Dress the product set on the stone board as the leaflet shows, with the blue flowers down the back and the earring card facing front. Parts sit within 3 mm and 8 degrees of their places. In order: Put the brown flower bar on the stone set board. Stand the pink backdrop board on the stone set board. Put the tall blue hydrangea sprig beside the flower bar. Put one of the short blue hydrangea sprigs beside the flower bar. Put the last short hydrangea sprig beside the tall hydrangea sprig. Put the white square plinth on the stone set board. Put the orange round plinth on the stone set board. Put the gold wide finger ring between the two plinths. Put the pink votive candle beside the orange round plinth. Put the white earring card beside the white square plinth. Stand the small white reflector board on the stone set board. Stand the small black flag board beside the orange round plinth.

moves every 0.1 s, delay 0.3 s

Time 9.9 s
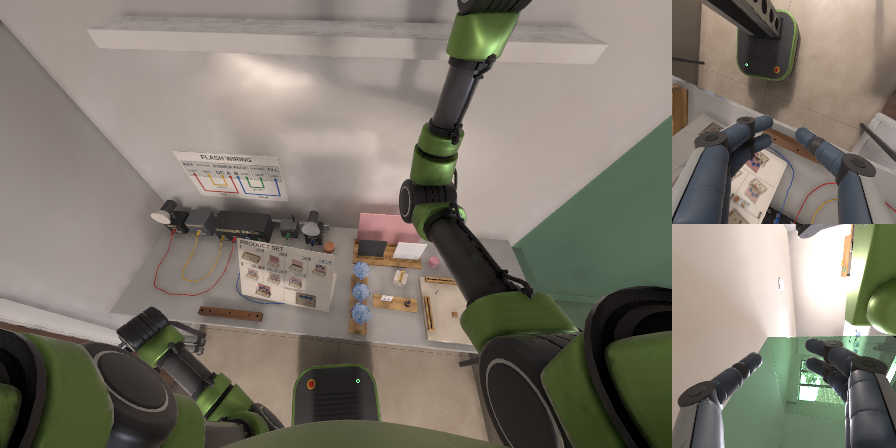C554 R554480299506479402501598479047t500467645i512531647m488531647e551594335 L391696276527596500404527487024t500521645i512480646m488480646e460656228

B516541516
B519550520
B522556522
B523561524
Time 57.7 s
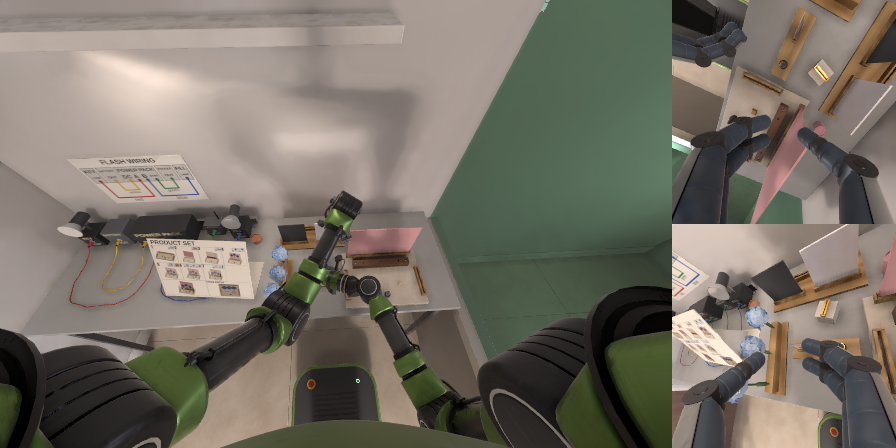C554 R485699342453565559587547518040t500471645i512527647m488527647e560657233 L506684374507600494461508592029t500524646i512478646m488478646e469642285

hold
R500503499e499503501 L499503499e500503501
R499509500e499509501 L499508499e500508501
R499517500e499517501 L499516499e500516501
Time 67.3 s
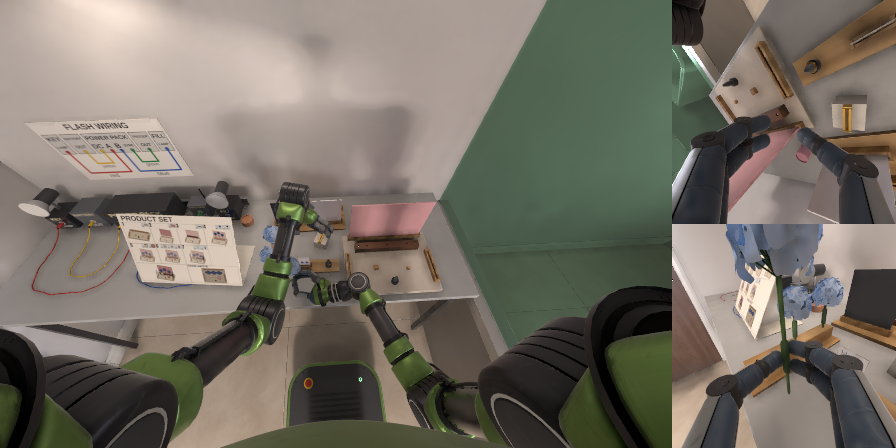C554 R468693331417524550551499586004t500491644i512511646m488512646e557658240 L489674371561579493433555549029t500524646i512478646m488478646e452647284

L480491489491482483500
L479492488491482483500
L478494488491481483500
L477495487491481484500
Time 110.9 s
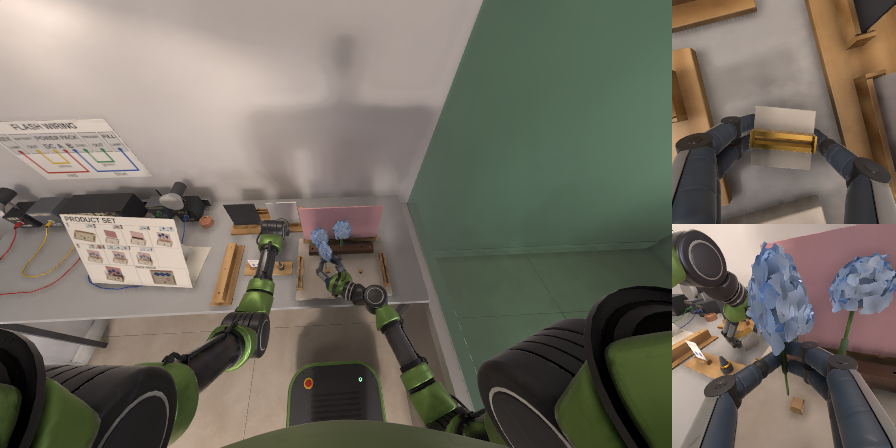C554 R492686346458524587590502543001t500490644i512508646m488509646e563656226 L435714385470595509530501595050t500533645i512466646m488466646e445650277

R541473521507510502500 L500484499
R551475524507512502500 L500482499
R558484527506515502500 L500483499
R560496530504517501500 L500486499
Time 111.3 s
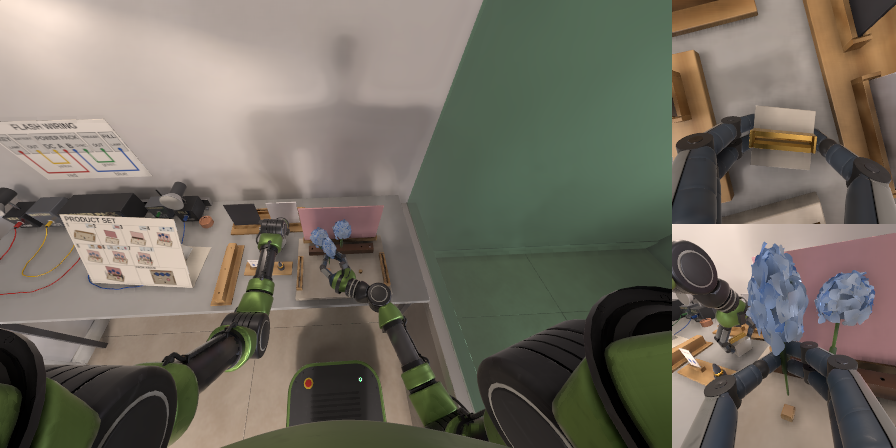C554 R498681350461520590592501539001t500490644i512507646m488509646e561656225 L435711385470595509530500595050t500533645i512466646m488466647e445650276

R555512533501518500500
R548524534500518499500 L500495500
R536530533499516498500
R525530530498513498500
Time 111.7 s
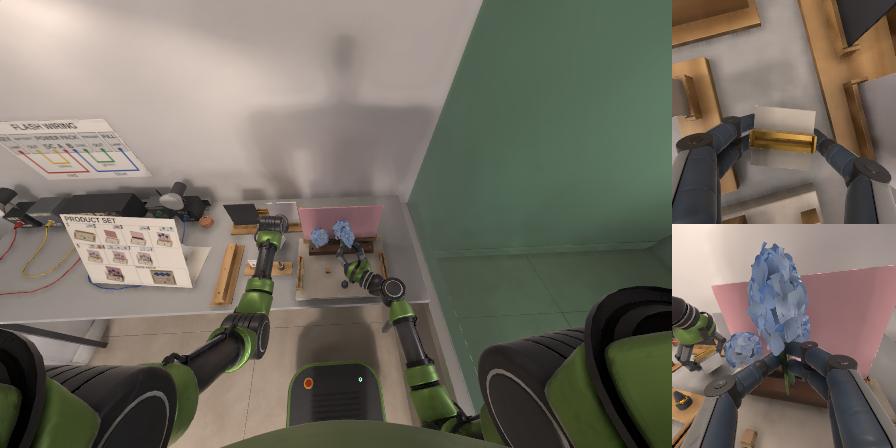C554 R518677360477514596597501523001t500490644i512507646m488509646e557656226 L435707385470595509530500595050t500533645i512466646m488466647e445651276

R513525524498509498500
R506518517498506498500
R502510510
hold
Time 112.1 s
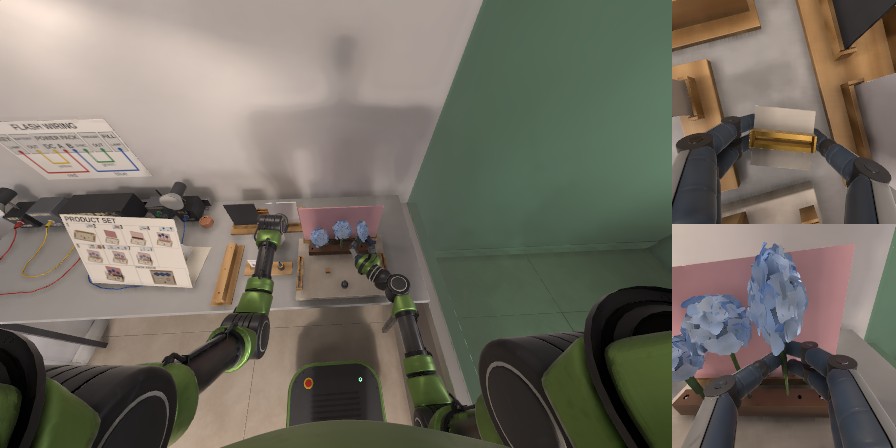C554 R528686370492516598600500508001t500490644i512507646m488509646e556657233 L435706385470595509530501595050t500533645i512466646m488466647e445650276

R500501501500501500500
hold
hold
hold
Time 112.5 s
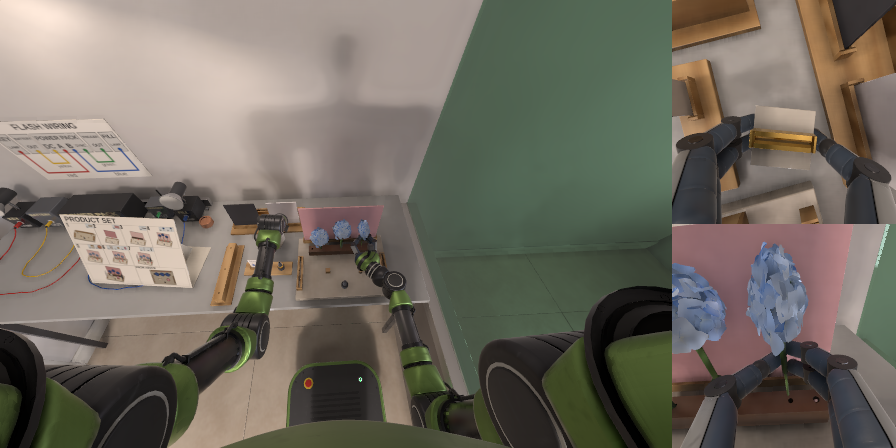C554 R528689373495517598600498506001t500490644i512507646m488509646e556658235 L435706385470595509530501595050t500533645i512466646m488466647e445651276

hold
R501500499499500500500
R502502499
R502504499498500501500
R502506500498500501500
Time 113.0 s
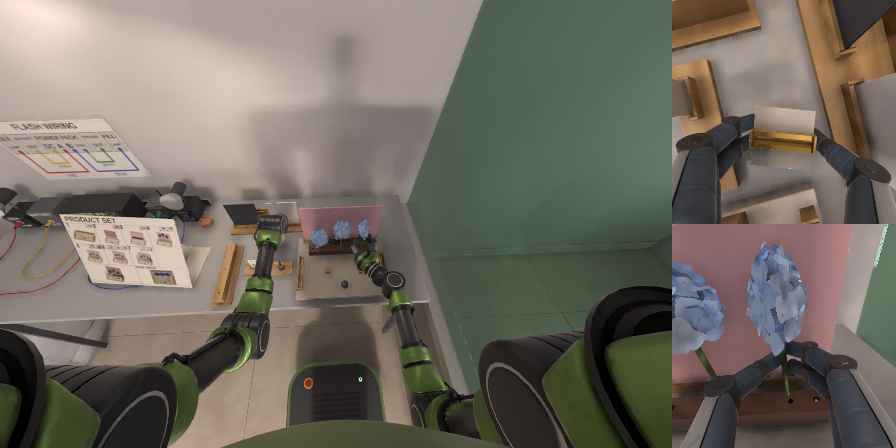C554 R528689373495517598600499505001t500490644i512507646m488509646e556658235 L435706385470595509530501595050t500533645i512466646m488466647e445651276

R502506500
R501507500
R501507499
R500508499
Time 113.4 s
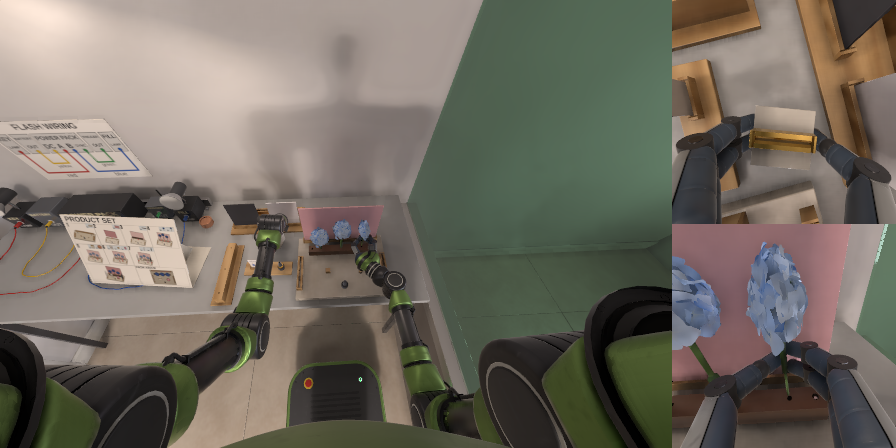C554 R529690373495519598600500505001t500490644i512507646m488509646e556658236 L435706385470595509530501595050t500533645i512466646m488466647e445651276

R500507499
R500507499
R500507499
R500508498
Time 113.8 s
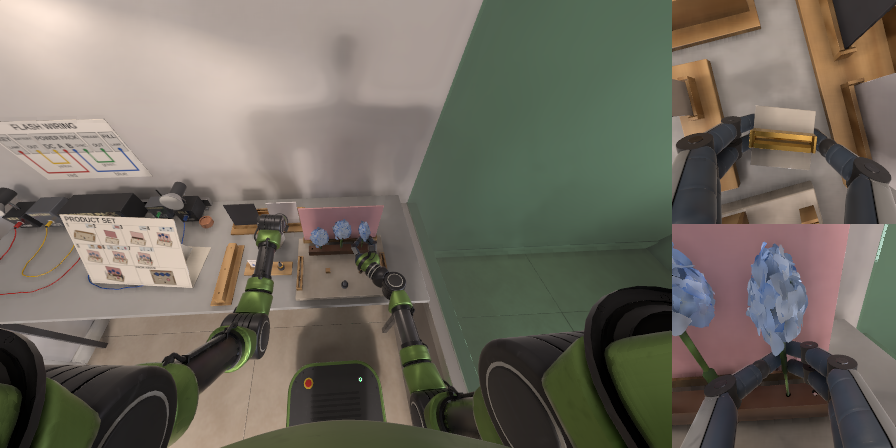C554 R529693373495519598600500505001t500490644i512507646m488509646e556658237 L435706385470595509530501595050t500533645i512466646m488466647e445651276

R500507498
R500508498t500508498
R500507499
R500507499
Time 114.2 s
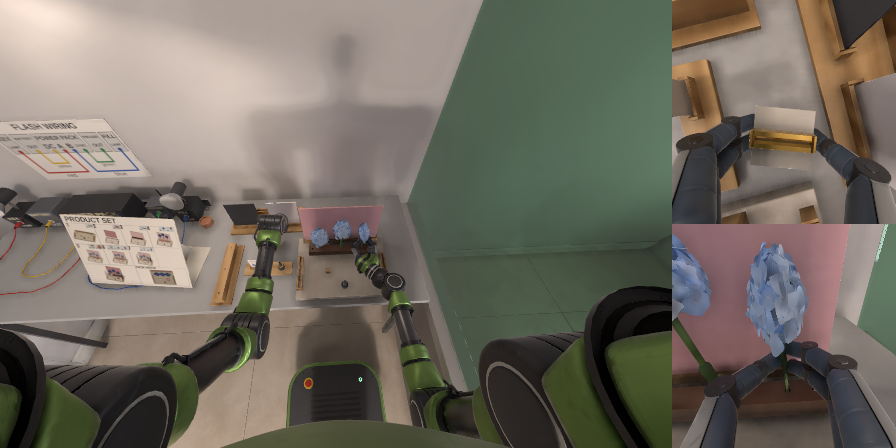C554 R529695373495519598600500505001t500490644i512507646m488509646e556658237 L435706385470595509530501595050t500533645i512466646m488466647e445651276

R500507499
R500508499
R500507499
R500507499t500510496
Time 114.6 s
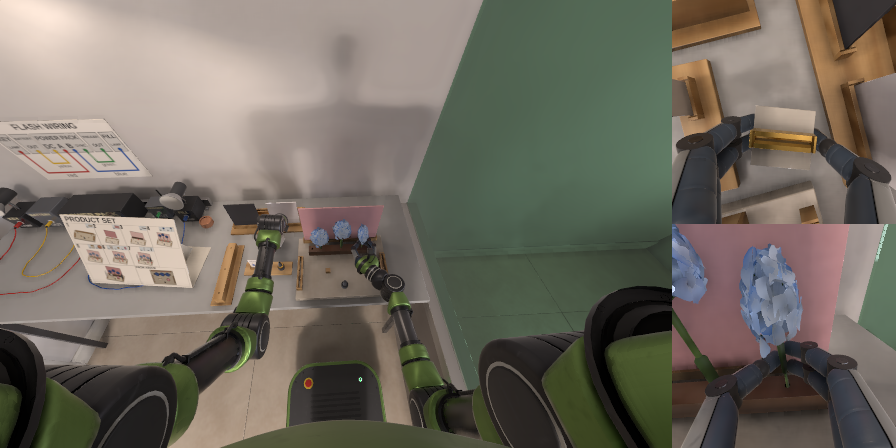C554 R529698373495519598600500505002t500489645i512507645m488509645e556658238 L435706385470595509530501595050t500533645i512466646m488466647e445651276

R500506499
hold
hold
hold
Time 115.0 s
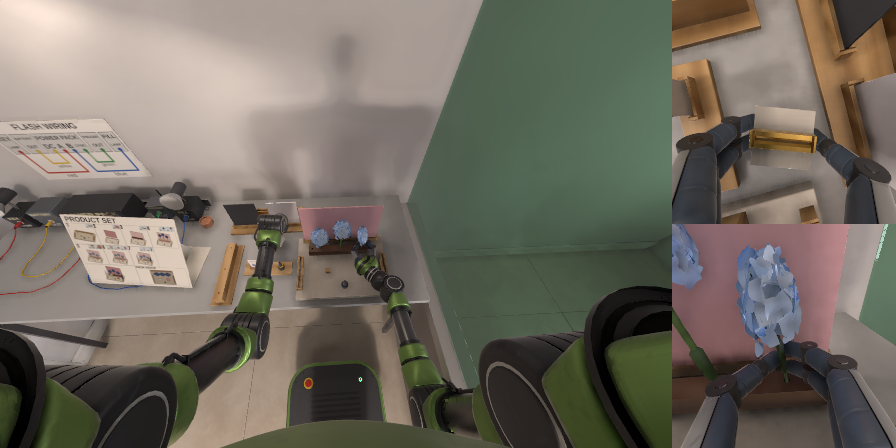C554 R529700373495519598600500505002t500489646i512507645m488509645e556658239 L435706385470595509530501595050t500533645i512466646m488466647e445651276

hold
Rt500505498i500496499m500496499
Rt500499500i500499500m500499500
Rt500498500i500501500m500501500
Rt500497500i500503500m500503500
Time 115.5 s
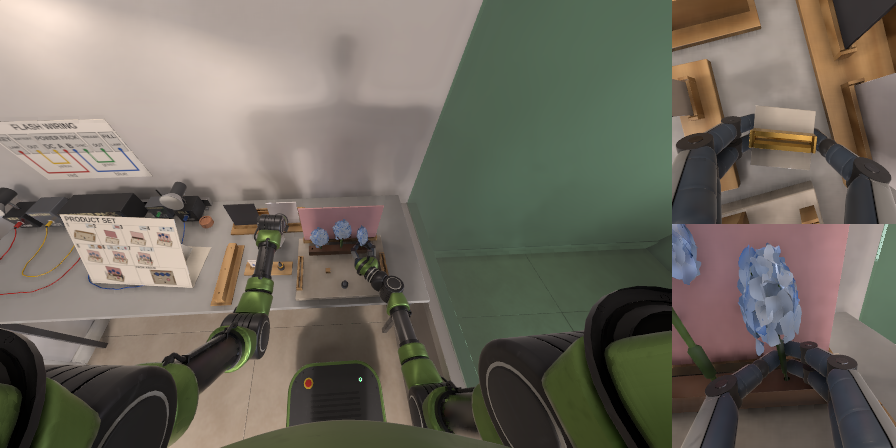C554 R529700373495519598600500505002t500489646i512507645m488509645e556658239 L435706385470595509530501595050t500533645i512466646m488466647e445650276

Rt500497500i500504500m500504500
Rt500493499i500510500m500509500
hold
Ri500507501m500505501
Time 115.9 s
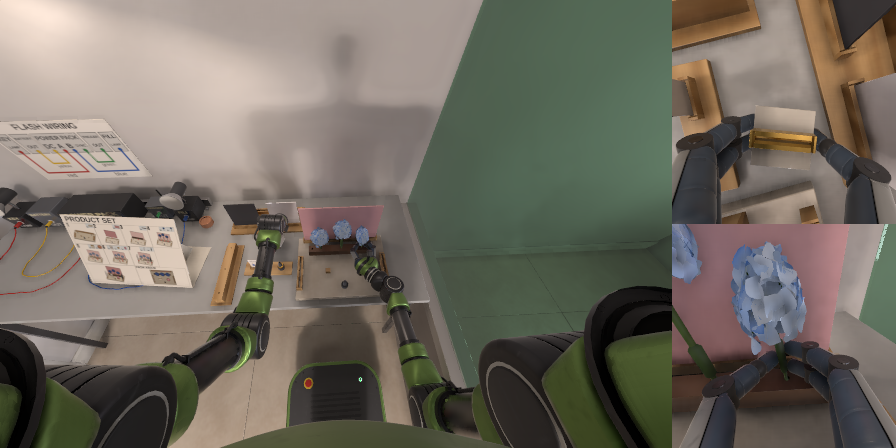C554 R529701373495519598600500505008t500485646i512510646m488512646e556658239 L435706385470595509530501595050t500533645i512466646m488466647e445650276

Rt500498500i500504501m500502501
Rm500501501
R500499498 L502497497500501500500
R501498495 L505495495501503500500
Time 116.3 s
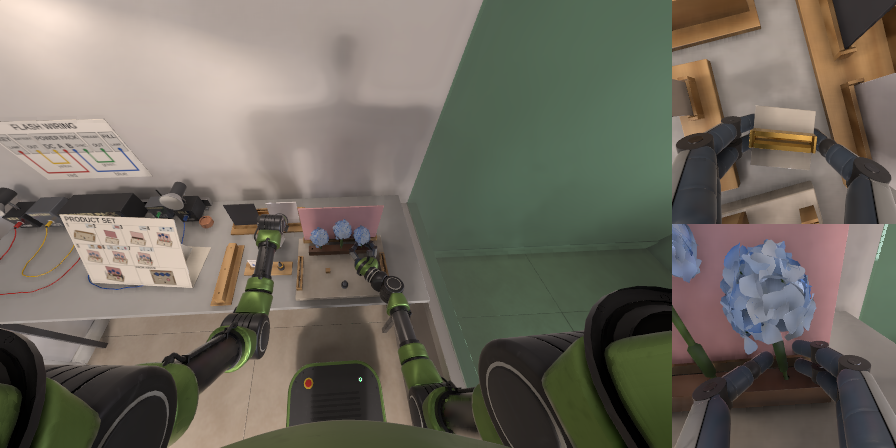C554 R529701373495519598600500505022t500479645i512518646m488519646e556658239 L435706385470595509530501595050t500533645i512466646m488466647e445650276

R501497490 L511492489501507500500
R502496484 L516488483501511501500
R506494479499499500500 L522485474501516501500
R513492475497499500500 L527483466501520501500
